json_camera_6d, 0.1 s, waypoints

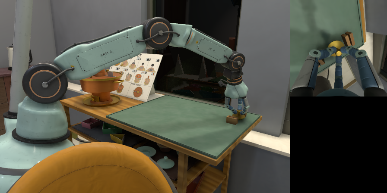R 423 63 990, 31 83 47, 95 -24 -19, 14, tips 0 -15 146, 12 7 146, -14 8 146. Base. Camera 389, -1 -96 -28
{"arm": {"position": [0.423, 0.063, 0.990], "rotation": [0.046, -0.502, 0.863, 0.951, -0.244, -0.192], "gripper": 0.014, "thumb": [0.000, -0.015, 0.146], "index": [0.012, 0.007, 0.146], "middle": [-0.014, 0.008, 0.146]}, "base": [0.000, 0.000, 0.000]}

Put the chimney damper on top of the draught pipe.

{"arm": {"position": [0.418, 0.049, 0.988], "rotation": [0.045, -0.502, 0.864, 0.949, -0.248, -0.193], "gripper": 0.000, "thumb": [0.000, -0.007, 0.143], "index": [0.003, 0.002, 0.141], "middle": [-0.004, 0.002, 0.141]}, "base": [0.000, 0.000, 0.000]}
